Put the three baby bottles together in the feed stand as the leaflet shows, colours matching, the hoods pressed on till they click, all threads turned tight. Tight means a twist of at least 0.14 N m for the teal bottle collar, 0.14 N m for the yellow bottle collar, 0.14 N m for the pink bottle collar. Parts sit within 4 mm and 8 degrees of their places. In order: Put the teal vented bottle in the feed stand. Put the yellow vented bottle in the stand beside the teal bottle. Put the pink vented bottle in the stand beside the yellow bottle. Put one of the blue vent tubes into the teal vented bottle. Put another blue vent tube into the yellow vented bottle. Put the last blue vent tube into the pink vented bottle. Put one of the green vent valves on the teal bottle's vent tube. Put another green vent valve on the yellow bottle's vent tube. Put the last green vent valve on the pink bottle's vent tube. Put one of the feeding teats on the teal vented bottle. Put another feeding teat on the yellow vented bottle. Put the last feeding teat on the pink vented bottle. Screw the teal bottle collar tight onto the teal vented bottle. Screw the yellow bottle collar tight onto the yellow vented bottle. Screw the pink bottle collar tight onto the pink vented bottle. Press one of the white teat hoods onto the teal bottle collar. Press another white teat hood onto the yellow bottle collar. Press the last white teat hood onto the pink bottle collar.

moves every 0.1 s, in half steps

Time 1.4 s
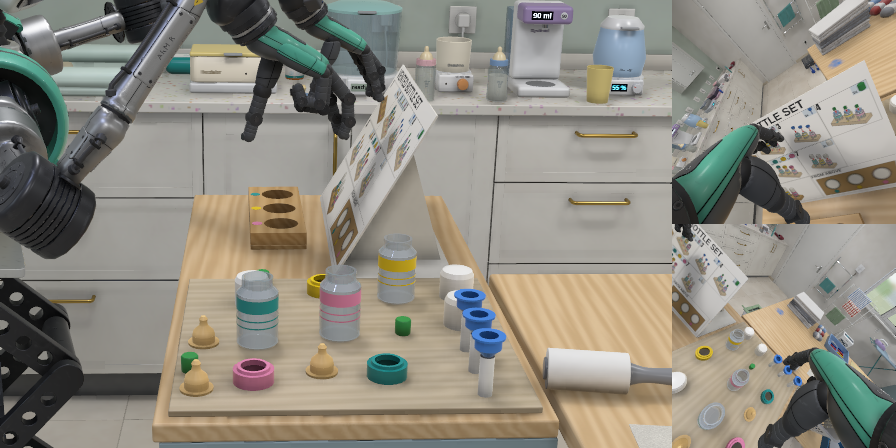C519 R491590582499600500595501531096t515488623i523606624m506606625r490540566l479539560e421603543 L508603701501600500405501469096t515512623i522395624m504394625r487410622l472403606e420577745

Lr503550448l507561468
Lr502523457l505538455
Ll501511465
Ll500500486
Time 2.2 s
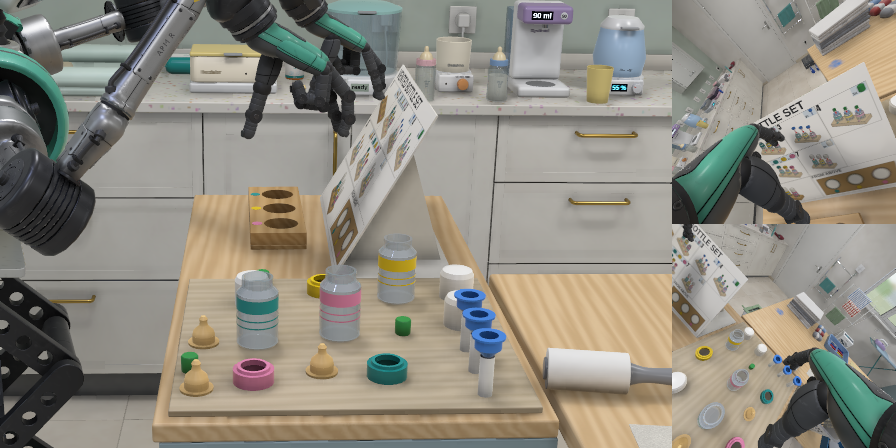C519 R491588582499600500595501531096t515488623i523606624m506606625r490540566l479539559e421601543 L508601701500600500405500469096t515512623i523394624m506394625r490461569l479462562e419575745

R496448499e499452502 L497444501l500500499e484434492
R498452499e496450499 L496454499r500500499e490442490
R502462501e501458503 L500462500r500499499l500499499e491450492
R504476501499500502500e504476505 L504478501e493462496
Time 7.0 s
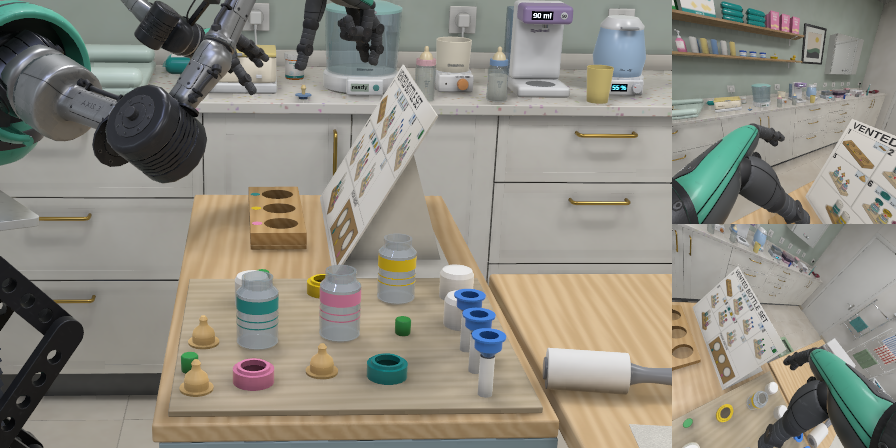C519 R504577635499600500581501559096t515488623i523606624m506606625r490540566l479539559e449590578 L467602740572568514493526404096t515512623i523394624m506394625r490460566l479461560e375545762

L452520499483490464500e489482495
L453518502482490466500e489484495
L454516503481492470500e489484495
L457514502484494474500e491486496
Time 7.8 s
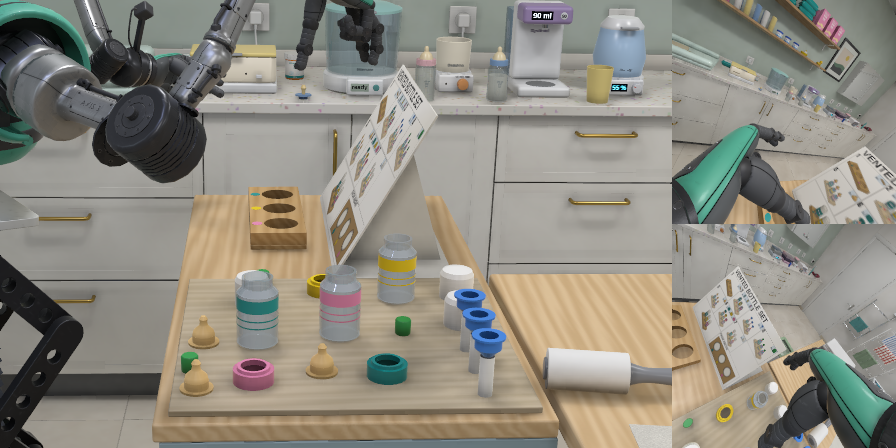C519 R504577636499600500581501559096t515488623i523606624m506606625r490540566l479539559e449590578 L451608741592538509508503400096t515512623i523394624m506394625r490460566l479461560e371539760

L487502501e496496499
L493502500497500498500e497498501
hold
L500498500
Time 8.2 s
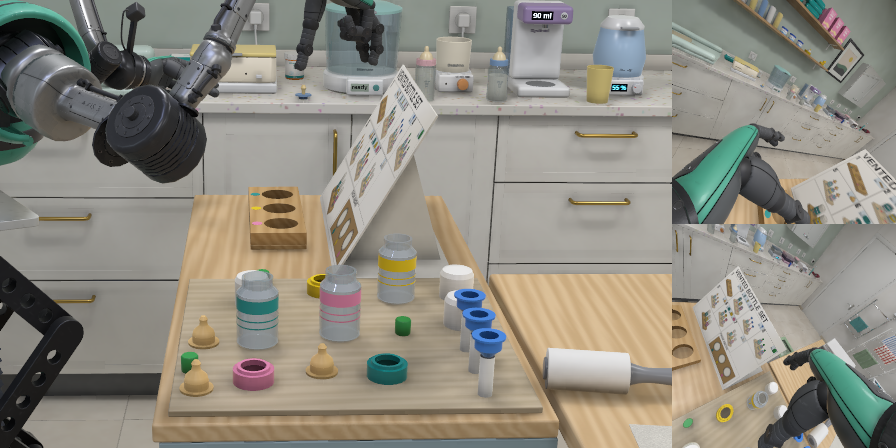C519 R504577635499600500581501559096t515488623i523606624m506606625r490540566l479539559e449590578 L449608741593536508509500400096t515512623i523394624m506394625r490460566l479461560e370538760

hold
Ri500498501 Li500502501
R494506491500496500500t500506501i500491501m500494500 L506510502t500494501i500509501m500506500
R486518478500490500500t500511501i500486501m500488500 L516528501t500489501i500514501m500512500e525526502
R476534460500480500500t500511501i501488500m500488500e493568510 L528552502t500489501i501512500m500512500e539560517
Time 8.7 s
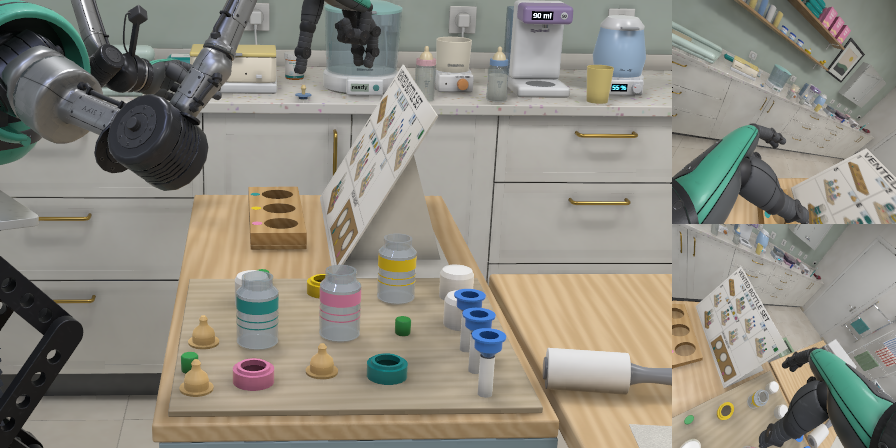C519 R502578634499600500579500562090t515494624i523596626m506600625r490540566l479539559e450595579 L451610741593536508509500400089t515506624i523404626m506400625r490460566l479461560e372541761

R468548440500472500500t500512500i501490500m500488500e475574498 L537572503502500501500t500488500i501509500m500512500e547588527
R459558429499468502500t500505500i500496500m500495500e459574489 L535584505t500495500i500504500m500505500e549588514
R455560424497466501500t500505500i500497500m500495500e450566485 L529588503t500495500m500505500
R455560421497464501500t500506500i500498500e441552477 L522588500501500498500t500494500i500503500r500500499l500500499
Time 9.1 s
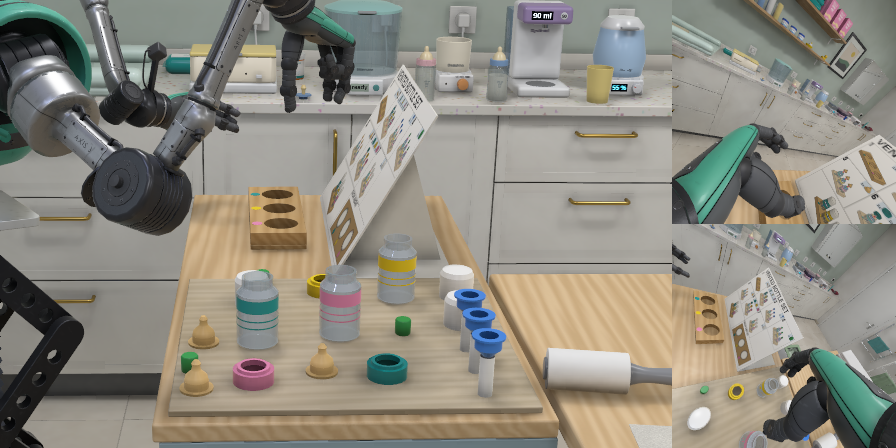C519 R495589620500600501564500577070t515504624i524587626m506590625r490540566l479539559e442611578 L458627742593536508509500400070t515496624i524412626m506410625r490460566l479461560e382557763

R455562421497464501500t501520499i499492500m500491499r500501498l500500498e432540468 L514588500t500484500i500507500m500507499r500500497l500500497
R455566424499464502500t500504500i500498500m500498500r500501500l501500500e426534467 L509576501t500495500i500502500m500503500r500500499l500500499
R457570428500466500500t500496500i500502500e424530470 L503558502t500504500i500498500m500499500r500500501l500500501
R462576435500468500500r500500501l500500501e420524472 L500534500i500496500
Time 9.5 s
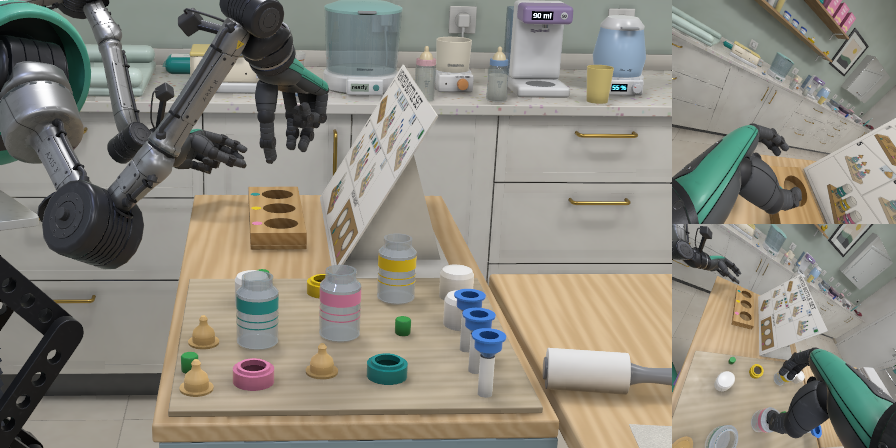C519 R486603604500600501543499590058t515512624i524584626m506585625r490541566l479539559e427619573 L461643742593535509509501400059t515489624i524415626m506415625r490460565l478461559e389568760

R466584443499472502500e415514472 L497514501
R472590452499476502500e413504472
R478594461500482500500e413494472
R485588473498488499500e423486474
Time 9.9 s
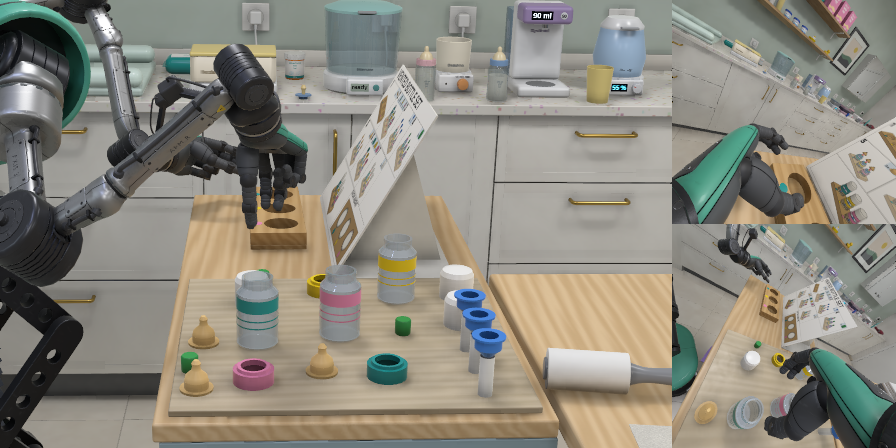C519 R480622594500600501527499596064t515507624i524586626m506586625r490540566l478539559e409621567 L460644742593536508509501400066t515494624i524413626m506413625r490460566l478461560e389570760

R490576486e443482481
R496554495500496500500e467494492
R500534500
R500520500500500500500
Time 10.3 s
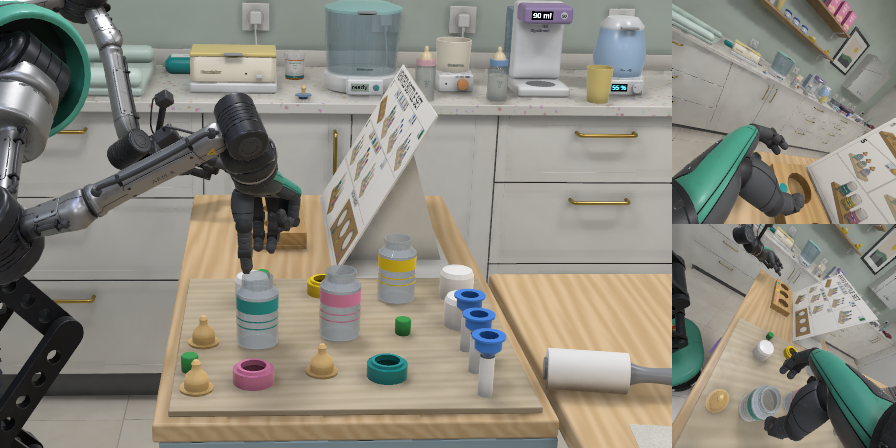C519 R478634592500600500523500597064t515507624i524586626m506586625r490540566l478539559e401619565 L460644742593536508509501400066t515494624i524413626m506413625r490460566l478461560e389570760

R500510500
R500504500
R500502500
hold
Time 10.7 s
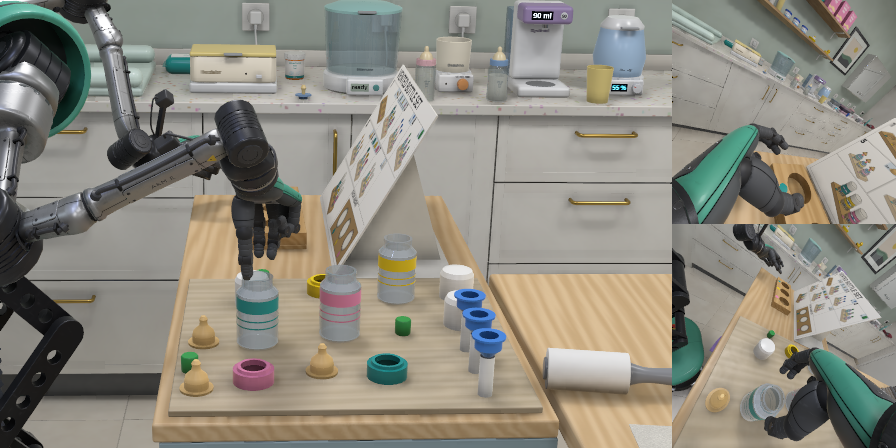C519 R478636592500600500523500597064t515507624i524586626m506586625r490540566l478539559e401620565 L460644742593536509509501400066t515494624i524413626m506413625r490460566l478461560e389570760

hold
R500502500t500502500m500499500
R501518498t500507500i500495500m500494500
R502532497t500513500i500489500m500488500
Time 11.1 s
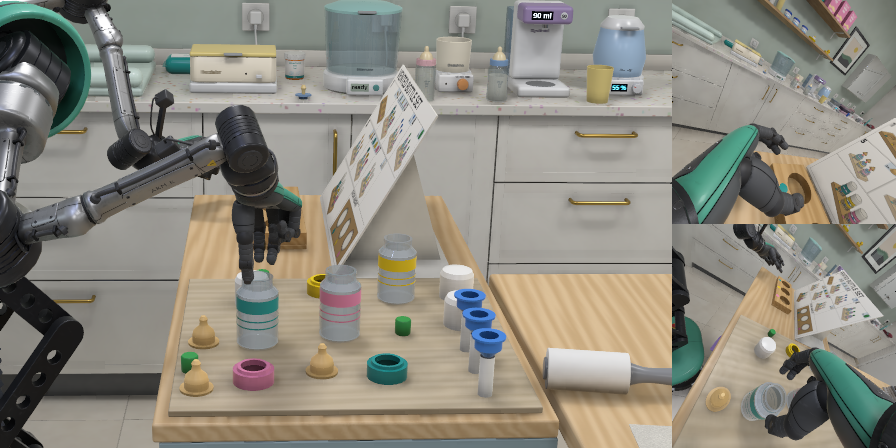C519 R479638592500600500524500597057t515511624i524584626m506583625r490540566l478539559e400620565 L460644742593536509509501400066t515494624i524413626m506413625r490460566l478461560e389570760

R501530498t500512500i500489500m500488500
R501520498t500511500i500488500m500488500
Rt500508500i500494500m500495500
Rt500497500i500494500m501500500
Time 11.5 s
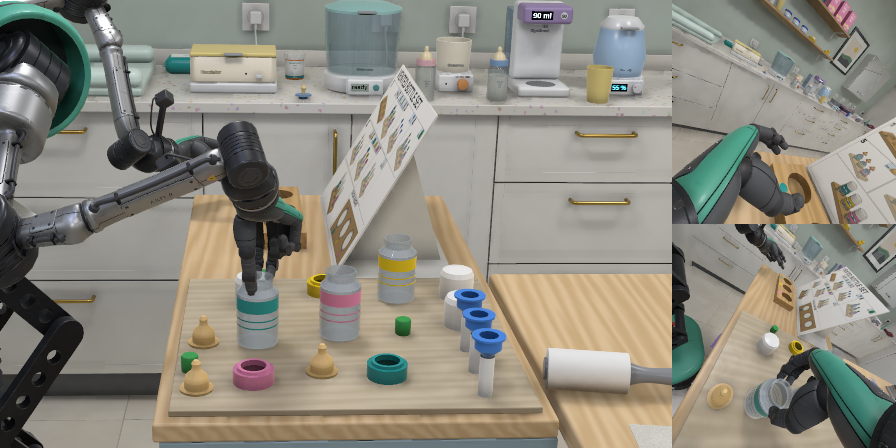C519 R479642591500600500524500597037t515520625i524572626m506572626r490540566l478539559e399621566 L460644742593536508509501400066t515494624i524413626m506413625r490460566l478461560e389570760

Rt500506499i500497499m500497499r500500499
Rt501515496i499493498m500492497r500500497l501500498
Rt501515497i499495499m500493498
Ri499495499m500494498r500500497l501501497e503510507
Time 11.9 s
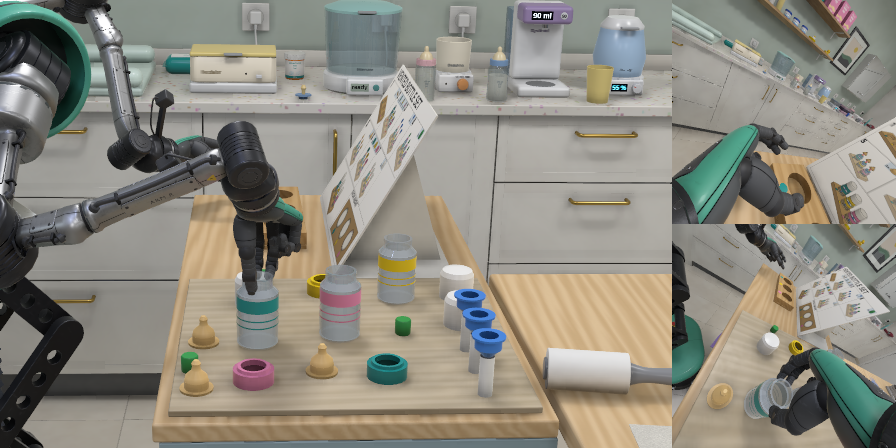C519 R479642591500600500524500597035t515521624i524571626m506571625r490540564l479539558e399621566 L460644742593536508509501400066t515494624i524413626m506413625r490460566l478461560e389570760

Ri499494499m500493498r500500497e509522516
Rl501500498e513530521 L500500500
R500488500r500500497l500500498
R499466502l500500498
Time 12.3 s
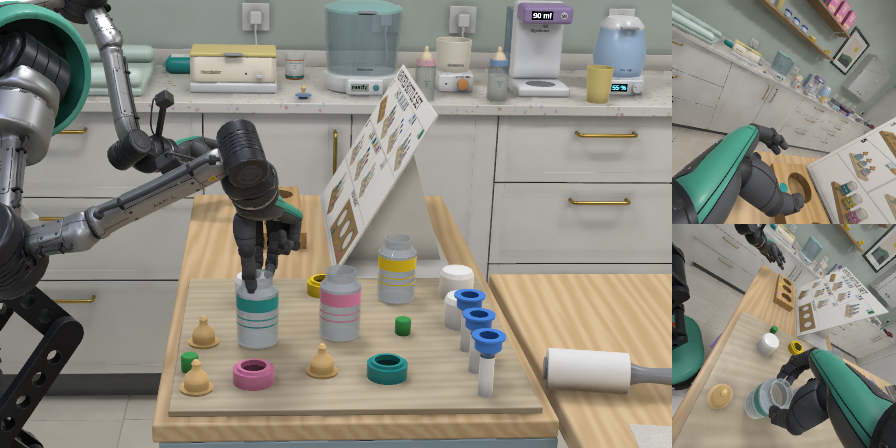C519 R479641591500600500524500597035t515521624i524571626m506571625r491540560l479540555e401626569 L461645742593536508509501400066t515494624i524413626m506413625r490460566l478461560e389570760

R499438509501500498500
R501416523505502496500r500501497l500501498
R505422549510504492500
R508450580516506487500
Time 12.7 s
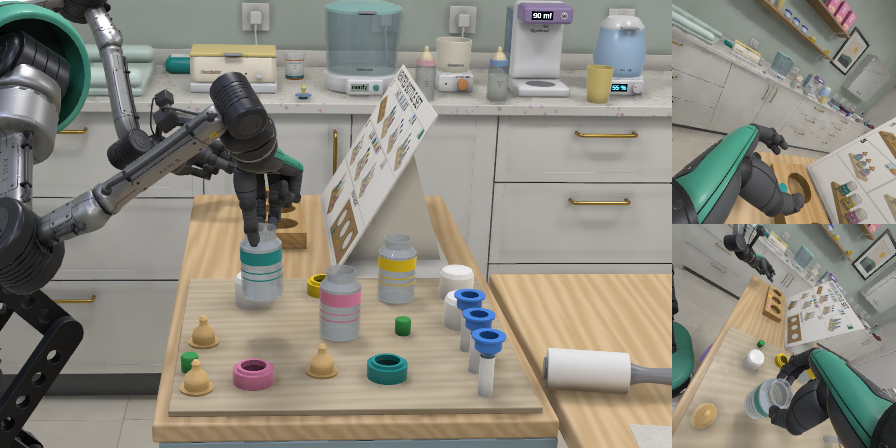C519 R480626599504600505525494597035t515521624i524571626m506571625r491541557l479541553e406624568 L460644742593536509509501400066t515494624i524413626m506413625r490460566l478461560e389570760

R511476602521508483500t501516496i499492498r499501498l500501498
R511488609522510481500t501518496i499491498m500491497
R511492612522510481500t502520495i499490498m500490497r499501499
R510494613521510483500r500501500
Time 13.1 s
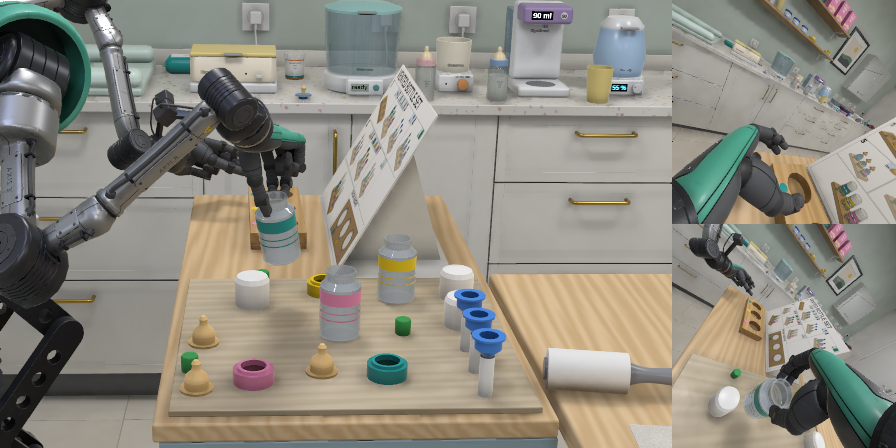C519 R483623622518597519530477593035t515522624i524571625m507571625r490542556l478542551e406630573 L460644742593536509509501400066t515494624i524413626m506413625r490460566l478461560e389570760

R509496612518510483500
R506496613515510486500m499490497
R504496616512510489500
R501496616509510494500
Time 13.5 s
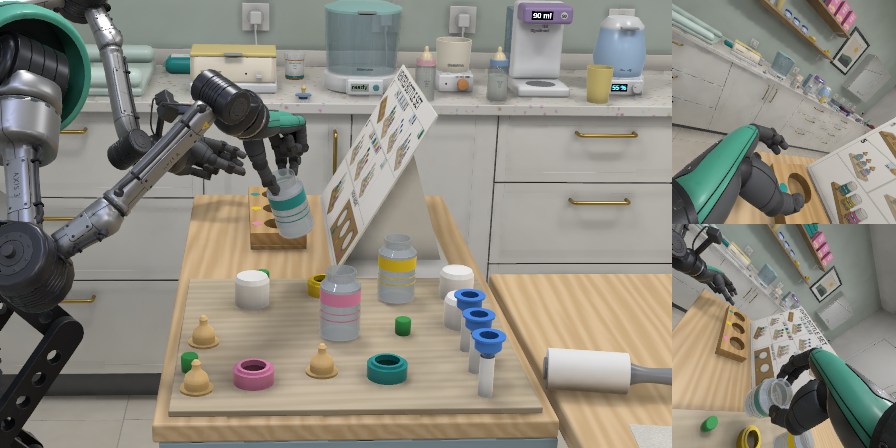C519 R484622645527593526534466588035t515522624i524571625m506571625r490543556l478542551e407634577 L460644742593536509509501400066t515494624i524413626m506413625r490460566l478461560e389570760

R499496615505508496500
R499498615500506500500
R497498619498506503500
R494498619496506507500
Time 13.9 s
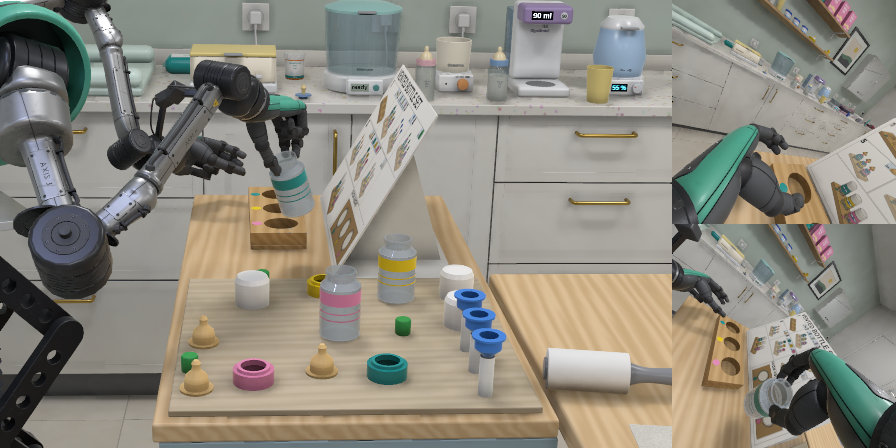C519 R484622670526594523539468586035t516522624i524571625m506571625r490543556l478542551e422629576 L460644742593536509509501400066t515494624i524413626m506413625r490460566l478461560e389570760

R491500613494506508500e610436519
R492502598493506507500e602436531
R494502588494506508500e588462552
R495502589493506510500e575510589
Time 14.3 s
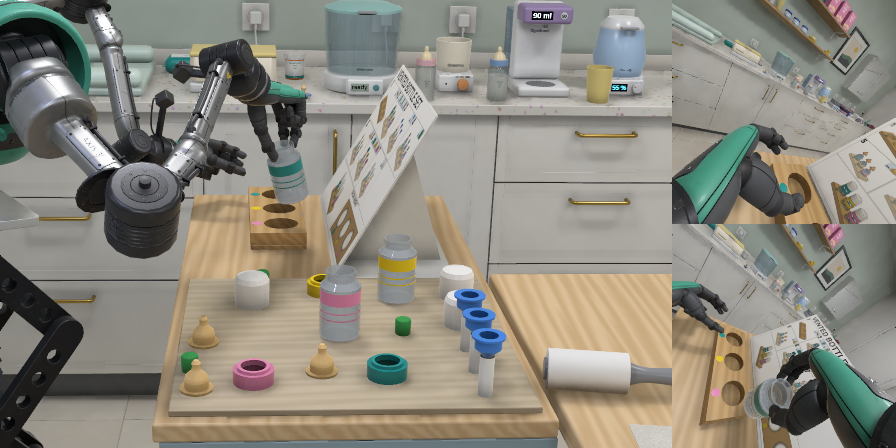C519 R482622689521597516544476586035t516522624i524571625m506571625r490543556l478542551e443616583 L460645742593536509509501400066t515494624i524413626m506413625r490460566l478461560e389570760

R495500600493504510500e567536623
R493500611492504512500e558532639
R492502615491506513500e548520643
R491500620491506513500
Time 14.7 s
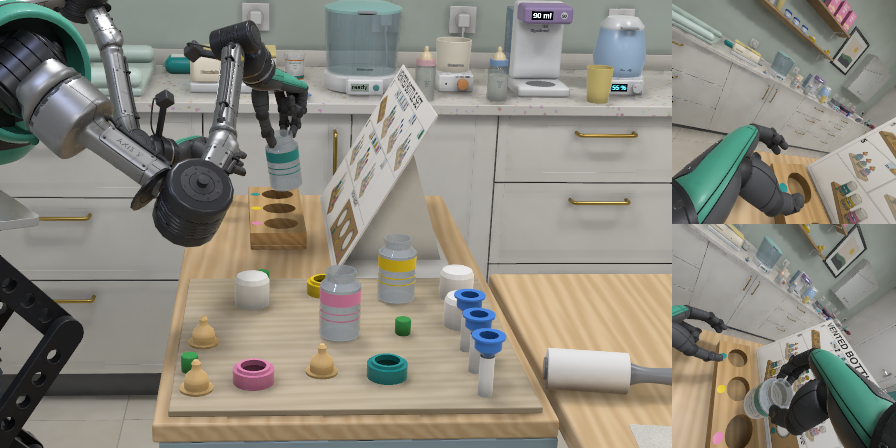C519 R480623711512599509549486586035t516522624i524571625m506571625r490543556l478542551e456622610 L461644742593536509509501400066t515494624i524413626m506413625r490460566l478461560e389570760

R490500619492506512500
R490500619492506512500
R491502617491508513500
R491516603492506512500
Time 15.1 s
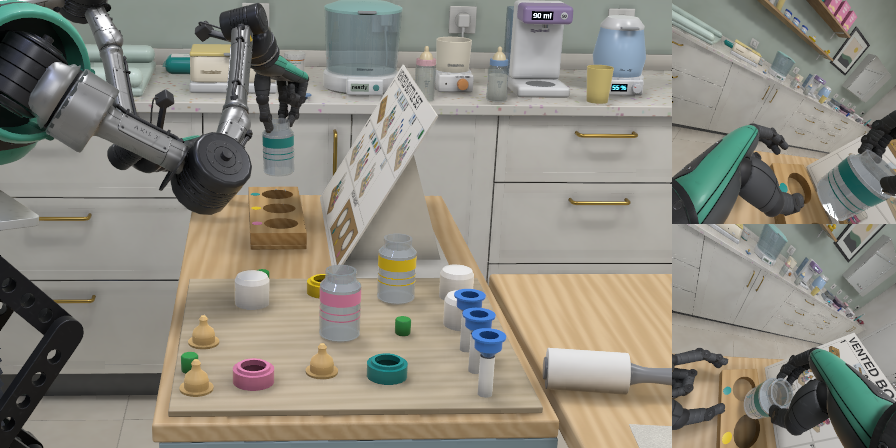C519 R478623735503600502554497584035t516522624i524571625m506571625r490543556l478542551e459620638 L460644742593536509509501400066t515494624i524413626m506413625r490460566l478461560e389570760

R492534579494504508500
R496542548
R497536522500502500500
R499526504
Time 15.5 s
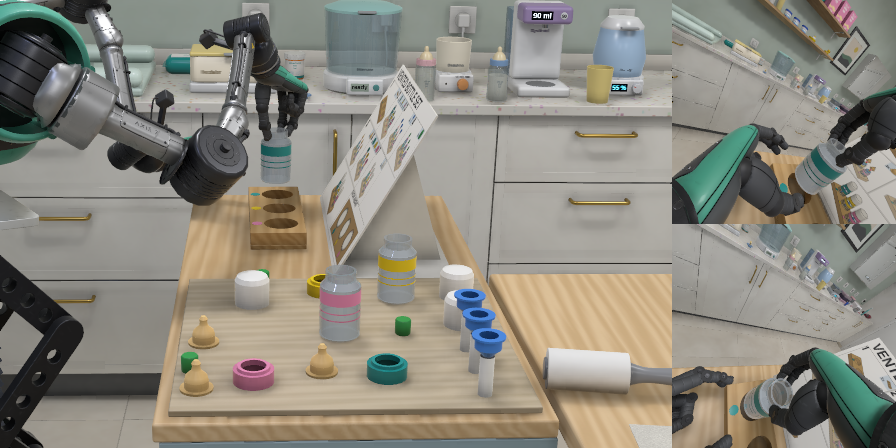C519 R477630744500600500556500583035t516522624i524571625m506571625r490543556l478542551e457620648 L461644742593536509509501400066t515494624i524413626m506413625r490460566l478461560e389570760

R499516502
Rt500519495i498490497
R500504500
hold
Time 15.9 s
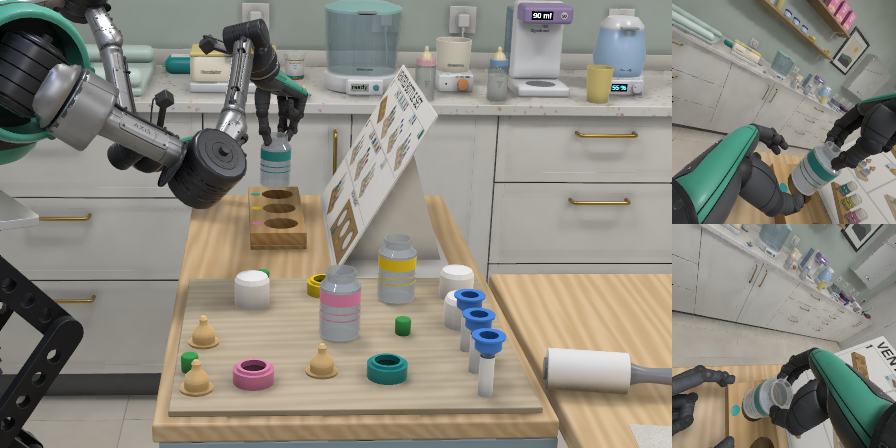C519 R477632744500600500556500583035t515522624i523571625m506571625r490543556l478542551e456621647 L460644742593536508509501400066t515494624i524413626m506413625r490460566l478461560e389570760

hold
hold
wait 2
R501508498499500497500
R501518498497500493500
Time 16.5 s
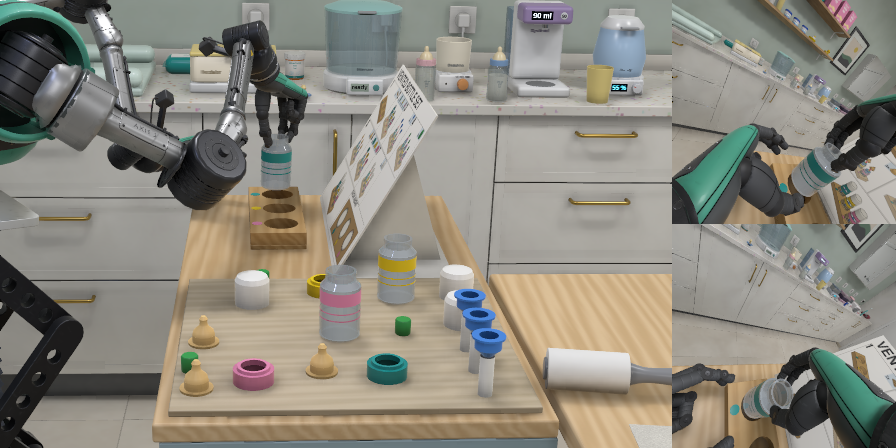C519 R478633744502600500556499583035t514522624i523571625m506571625r490543556l478542551e456621647 L460644742593536508509501400066t515494624i524413626m506413625r490460566l478461560e389570760

R499526497497500493500
R498528499
R500530500
R500528500
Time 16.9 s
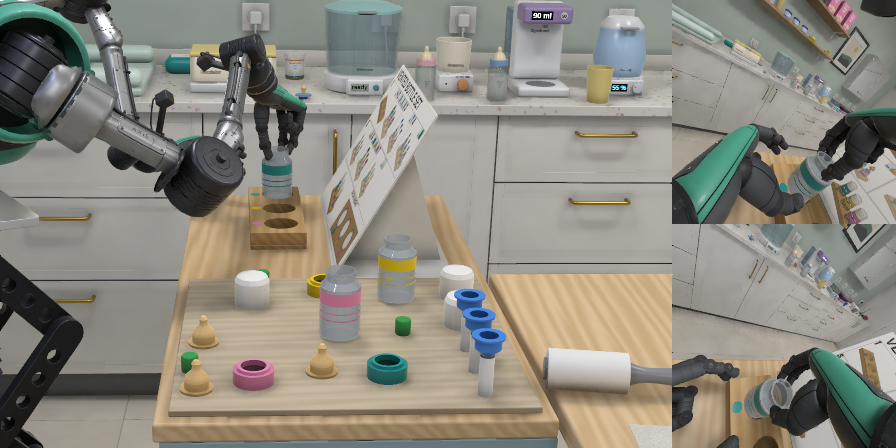C519 R478639744504600499556499583035t514522624i523571625m506571625r490543556l478542551e455623645 L460644742593536508509501400066t515494624i524413626m506413625r490460566l478461560e389570760

R501522498
R501514498
R500506500
hold
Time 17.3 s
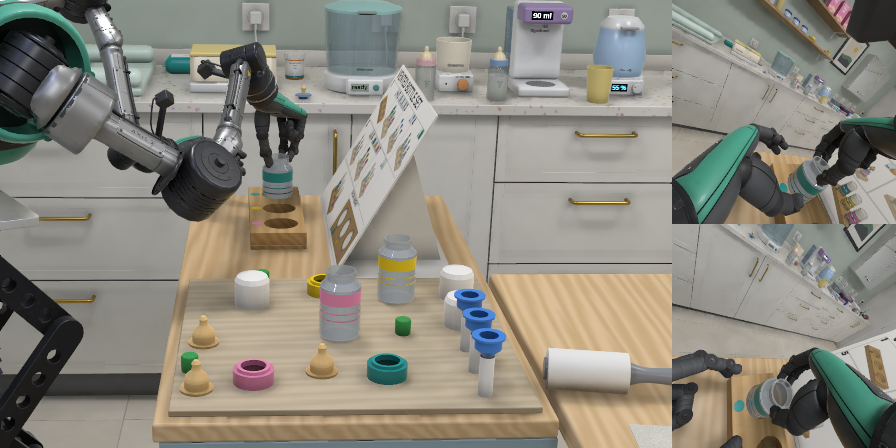C519 R478642743504600499556499583035t514522624i523571625m506571625r490543556l478542551e455625645 L460644742593536508509501400066t515494624i524413626m506413625r490460566l478461560e389570760

Rt503519496i499490498m501490497
hold
Rt502515497i499493499m500492498
Rt500505499i499498499m499497499
Rt499500500i500501500m499500500
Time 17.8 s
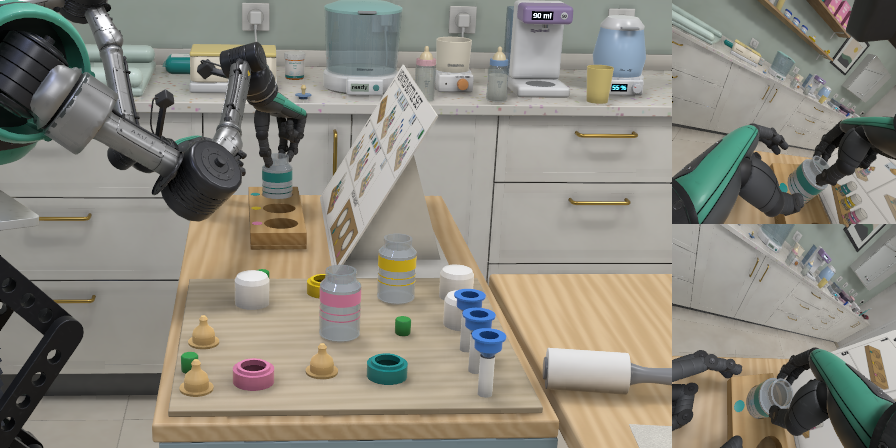C519 R478642743504600499556499583035t515521624i523571625m506571625r490543556l478542551e455624645 L460644742593536508509501400066t515494624i524413626m506413625r490460566l478461560e389570760

Rt499499500i500501500m500501500
Rt500499500i500502500m500502500
Rt500498500i500502500m500503500
Rt500494500i500506500m500507500r500499501l500499501
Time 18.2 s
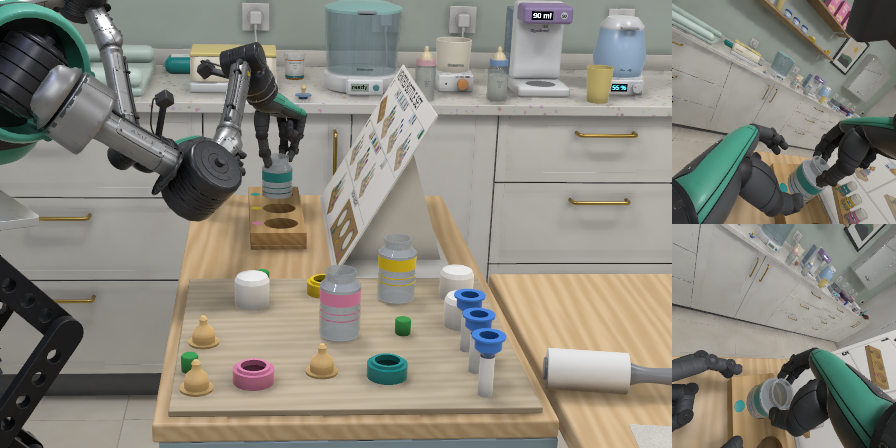C519 R478642743504600499556499583040t514519624i523574625m506574625r490543556l478542551e455625645 L460644742593536508509501400066t515494624i524413626m506413625r490460566l478461560e389570760

Rr500499504l501497503
R500498500t501497500m500503500l500498505e519476489
Rr500499507e536450479
R500496500l500500502e543436476
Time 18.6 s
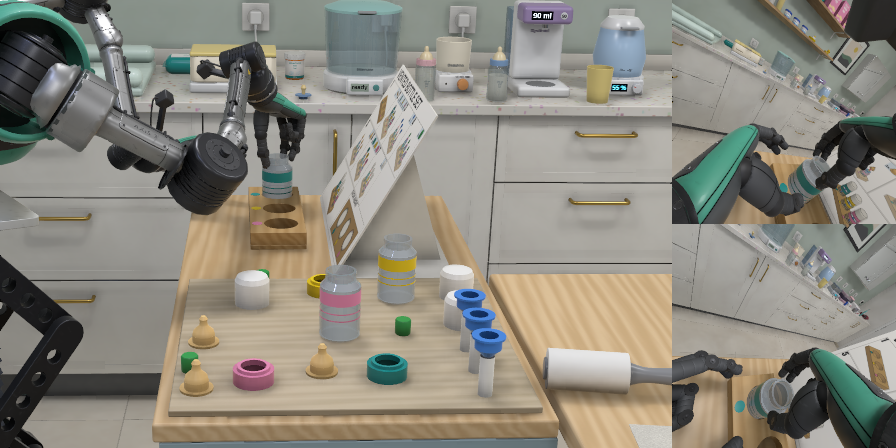C519 R478642744504600499556499583050t515514624i524579625m506579625r490541561l478539555e458620643 L460644742593536508509501400066t515494624i524413626m506413625r490460566l478461560e389570760

Rm501500500r500499505l501500502e538434480
Rr500500502e534432482
Rl500500502e529430486
R498500499r500500501l500500502e524430490
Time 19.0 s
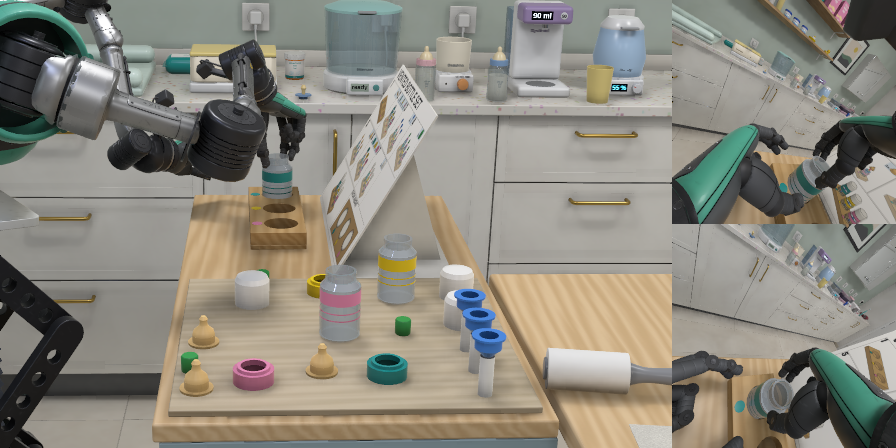C519 R478642744504600499556499583050t515515624i524579625m507579625r490540566l479539557e465606639 L461644742593536508509501400066t515494624i524413626m506413625r490460566l478461560e389570760

Re520428492
Rl500500502e515428496
R500498500e511428498
R499498502e507428504
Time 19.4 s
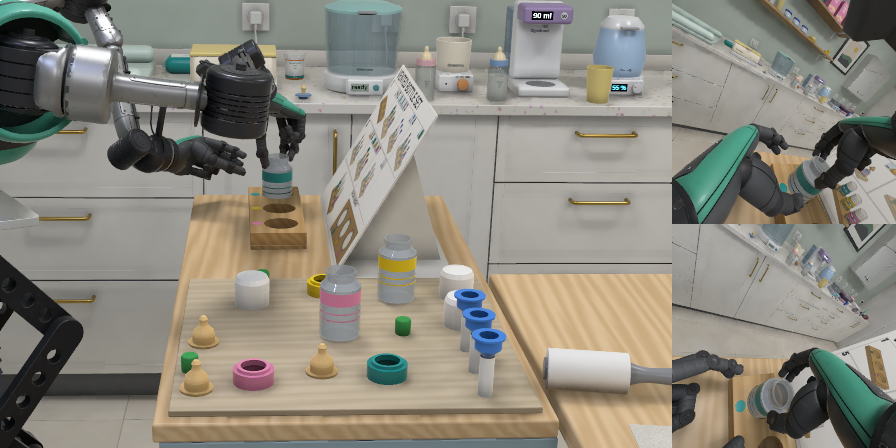C519 R478642743504600499556499583050t515515624i524579625m507579625r490540566l478539560e469591638 L461644742593536509509501400066t515494624i524413626m506413625r490460566l478461560e389570760

Re503430507
Re499444504
hold
hold
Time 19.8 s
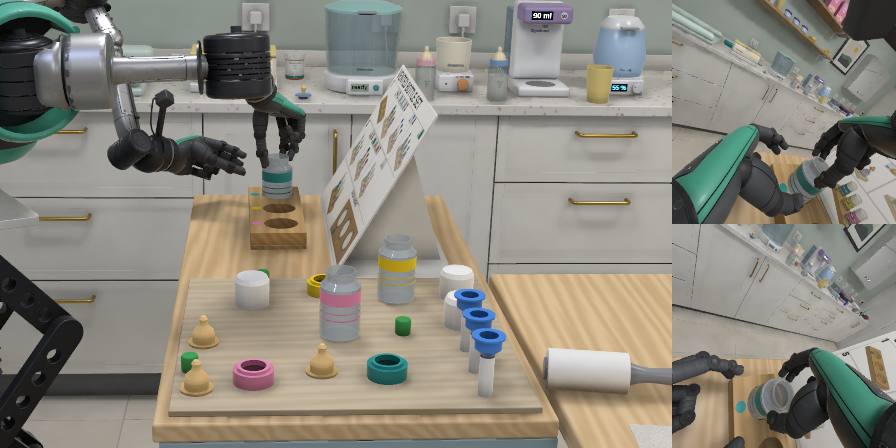C519 R478642744504600499556499583050t515515624i524579625m507579625r490540566l478539560e469580639 L460644742593536509509501400066t515494624i524413626m506413625r490460566l478461560e389570760

hold
hold
R501476496t500498500i500502500m500502500
R503454488t500493500i500507500m500507500
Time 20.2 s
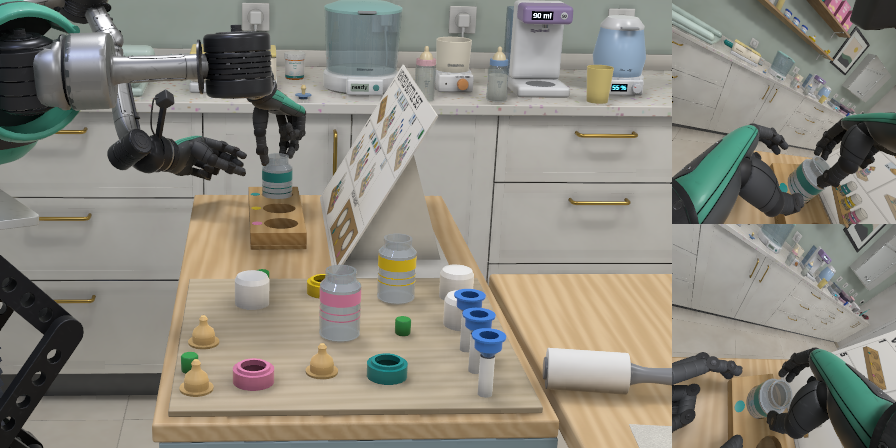C519 R478639743504600499556499583052t515514624i524580625m507580625r490540566l478539560e469580639 L461645742593536508509501400066t515494624i524413626m506413625r490460566l478461560e389570760

R511444459i500507500
R519452426499498502500
R527466400e500486401
R529480389e492492391
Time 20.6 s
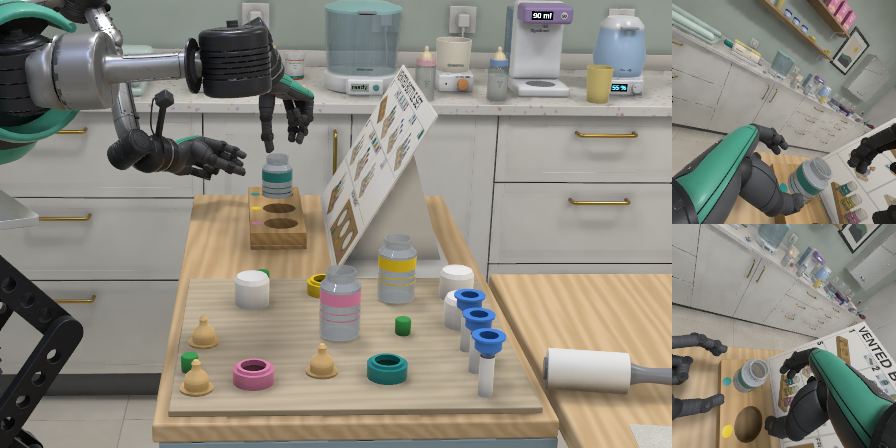C519 R482631727504600499556499583063t515508624i524586625m507586625r490540566l478539560e469576625 L460645742593536508509501400066t515494624i524413626m506413625r490460566l478461560e389570760

R530490388
R529494389501500503500 L500498500
R529500389
R530500388
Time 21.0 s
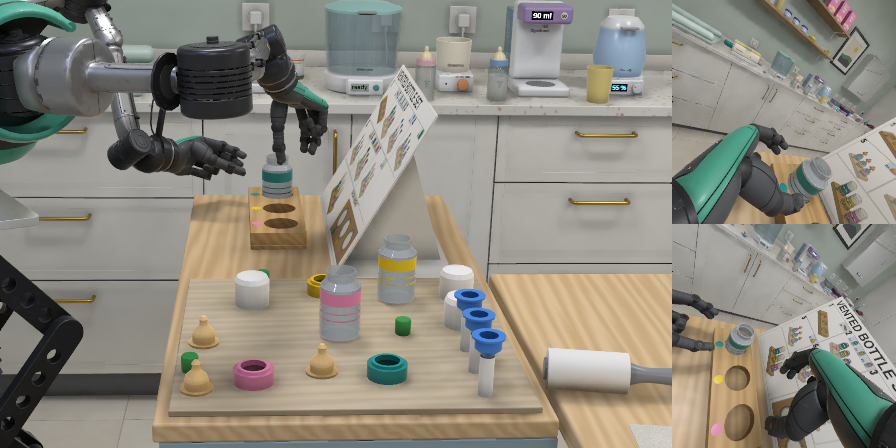C519 R488629704503600500556499583063t515508624i524586625m507586625r490540566l478539560e465578602 L461644742593536508509501400066t515494624i524413626m506413625r490460566l478461560e389570760

R530500388
R530500388
R531500390499500502500
R531500390
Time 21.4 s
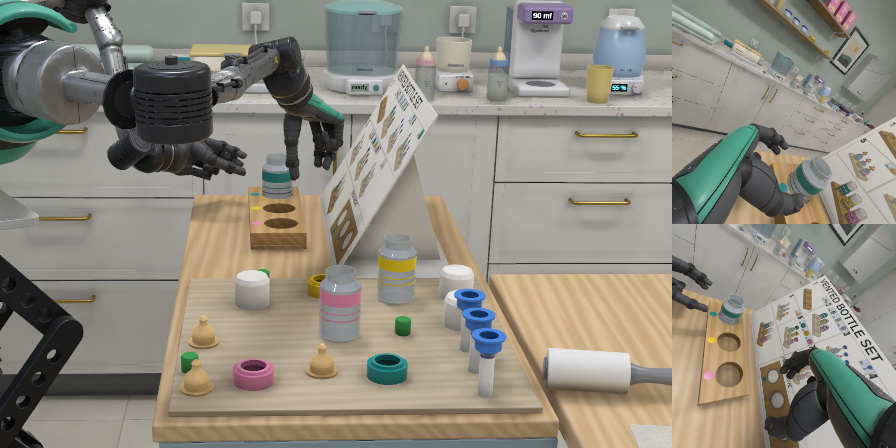C519 R495630681502600500556499583063t515508624i524586625m507586625r490540566l478539560e454581582 L461644742593536508509501400066t515494624i524413626m506413625r490460566l478461560e389570760

R531500390
R534500390499500502500
R538498390
R541498393e453512463
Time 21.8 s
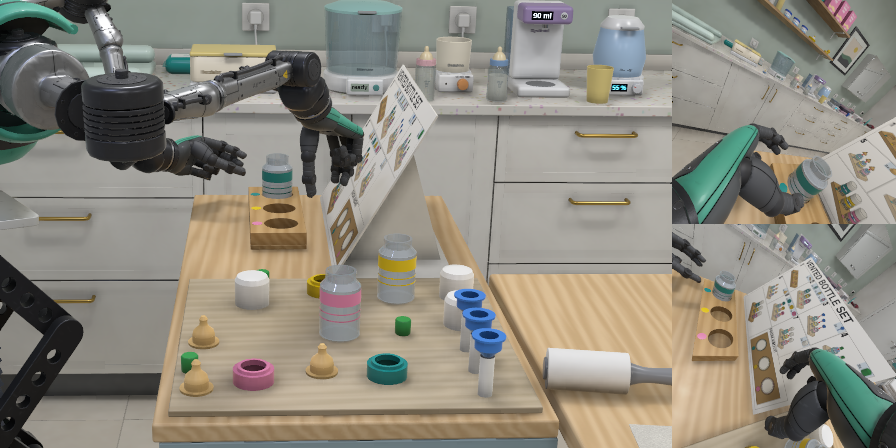C519 R502629658502600500556499583063t515508624i524586625m507586625r490540566l478539560e441583570 L461644742593536508509501400066t515494624i524413626m506413625r490460566l478461560e389570760

R548500397499500502500e462514474
R556500403501500503500e478512485 Le497502501
R572498416
R584502434499500502500
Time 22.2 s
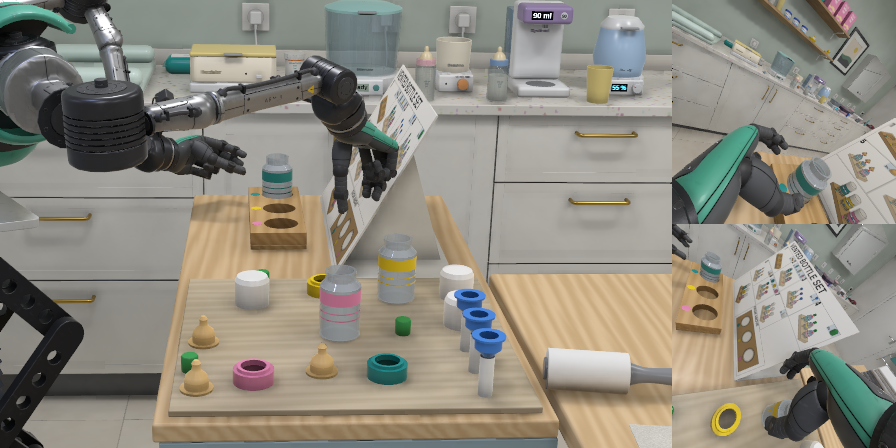C519 R515629639500600501556499583063t515508624i524586625m507586625r490540566l478539560e436585566 L461644742593536509509501400066t515494624i524413626m506413625r490460566l478461560e389570760

R580514453
R571520471
R544524484500500500500
R518524495
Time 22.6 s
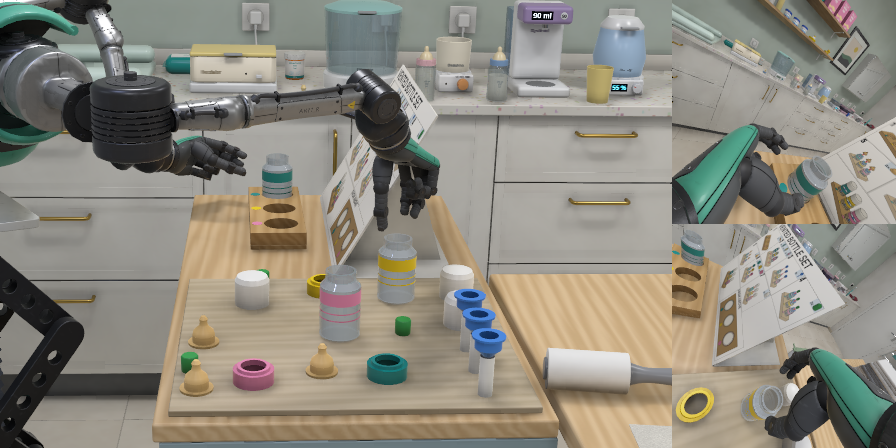C519 R527634633499600500555500583063t515508624i524586625m507586625r490540566l478539560e443584571 L461645742593536508509501400066t515494624i524413626m506413625r490460566l478461560e389570760

R501518498
R498510499
hold
R500502500
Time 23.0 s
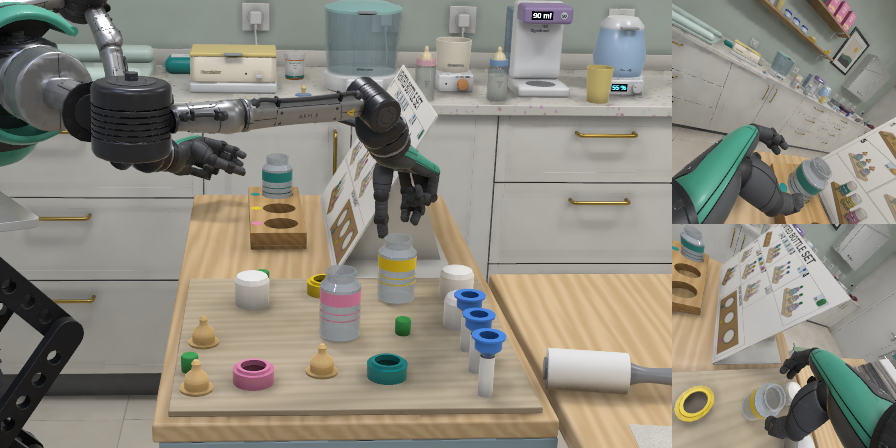C519 R527636633500600500555500583063t515508624i524586625m507586625r490540566l478539560e443584571 L460644742593536508509501400066t515494624i524413626m506413625r490460566l478461560e389570760

hold
hold
hold
R501518498t500507500i500494500m500494500
R504534498t500513500i500488500m500489500
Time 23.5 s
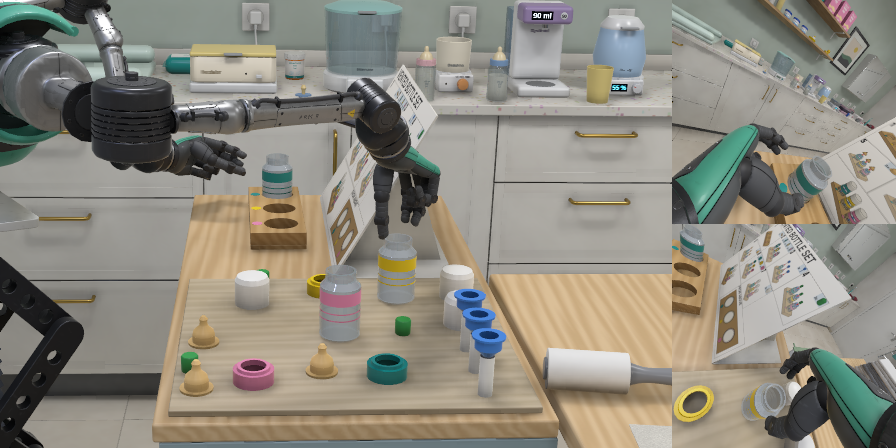C519 R527637633500600500556500583061t515509624i524585625m507585626r490540566l478539560e443584572 L460644742593536508509501400066t515494624i524413626m506413625r490460566l478461560e389570760

R504534498t500513500i500488500m500488500
R503520499t500511500i500488500m500488500
Rt501500500i500499500m500499500
Rt501507499i500497500m499497499r500500498l501500498
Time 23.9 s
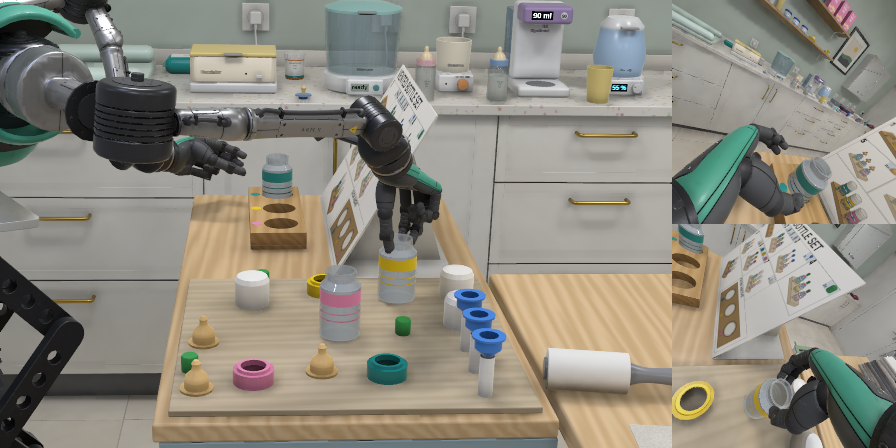C519 R528642633499600500556500583038t515520625i524572625m507572626r490540566l478539560e443584572 L461644742593536508509501400066t515494624i524413626m506413625r490460566l478461560e389570760

Rt501516496i499494498m499494497r500500497
Rt501520495i499491498m500491497l501500497
R499496502i499491498m500491497r500500497l501500497
R496476502t501519495i499488498m500489497r500500497
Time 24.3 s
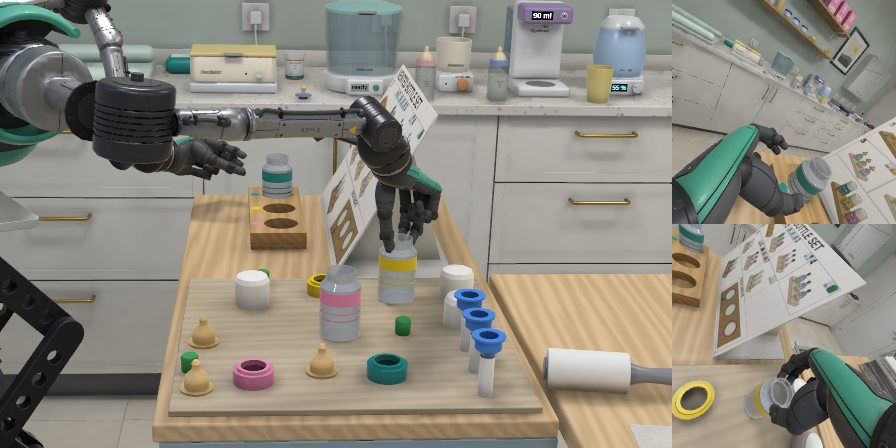C519 R528642633499600500556500583035t515523624i524573625m506572625r490540563l479539557e443584572 L461644742593536508509501400066t515494624i524413626m506413625r490460566l478461560e389570760

R486456503r500500497l501500498
R454446507r500500497l500500498
R421452514l500500498
R399466521i498490498r500500497l500500498e439512461 Le498500499
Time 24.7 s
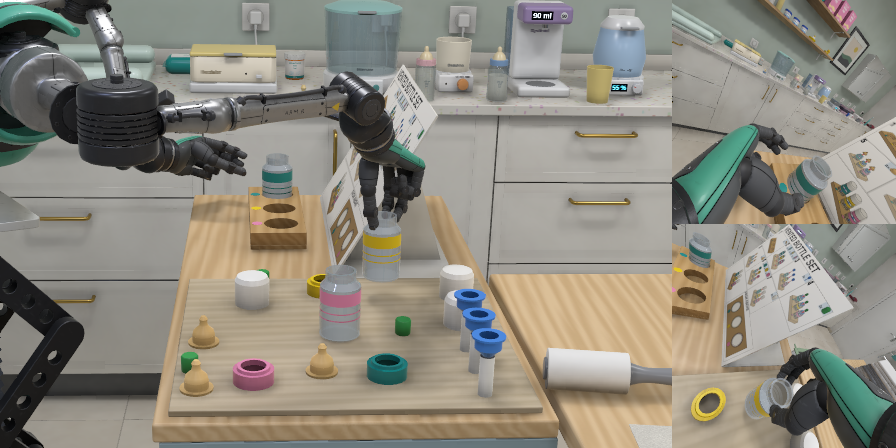C519 R519633634500600500556500583035t515522624i524572625m506572625r491540560l479539554e437584567 L461644742593536508509501400066t515494624i524413626m506413625r490460566l478461560e389570760

R393480526e440516464 Le498500499
R398490544e454514476
R409492564r499501499l500501499
R425498582
